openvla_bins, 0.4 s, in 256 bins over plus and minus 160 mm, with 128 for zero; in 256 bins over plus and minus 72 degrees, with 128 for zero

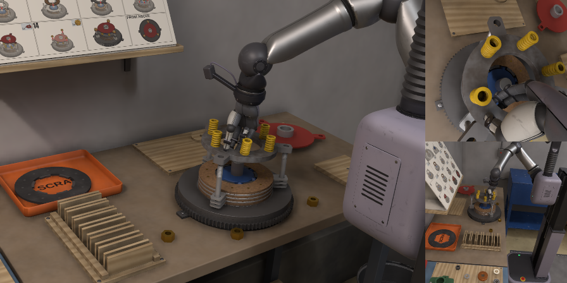R 32 17 1224, -42 91 -9, 32 23 92, 15, tips 17 38 98, 20 67 106, 6 64 107, -8 37 47. Base. Camera 676, 8 -91 -41

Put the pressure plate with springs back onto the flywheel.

129 129 129 130 129 126 0 129 131 125 128 126 126 128 127 127 128 128 128 128 128 128
